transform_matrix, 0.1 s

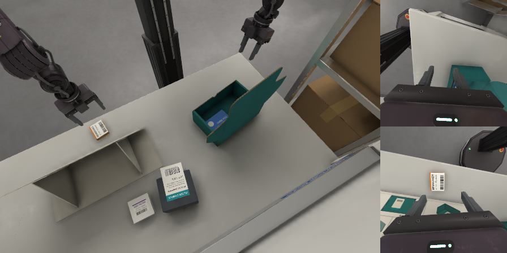R 176 -486 129, -1 0 -100, -11 99 0, 88. L 334 166 140, 1 -31 -95, 100 1 0, 49. Base. Camera 710 -378 734, -38 23 -90, 61 79 -6
right matrix: -0.994 -0.109 -0.006 0.176 -0.109 0.994 0.002 -0.486 0.005 0.002 -1.000 0.129; gripper: 0.088
left matrix: -0.010 1.000 0.007 0.334 0.951 0.011 -0.310 0.166 -0.310 0.004 -0.951 0.140; gripper: 0.049
base: 0.000 0.000 0.000

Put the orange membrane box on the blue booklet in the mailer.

right matrix: -1.000 -0.014 -0.003 0.164 -0.014 1.000 -0.005 -0.511 0.003 -0.005 -1.000 0.114
left matrix: -0.010 1.000 0.006 0.334 0.951 0.011 -0.309 0.165 -0.310 0.003 -0.951 0.140
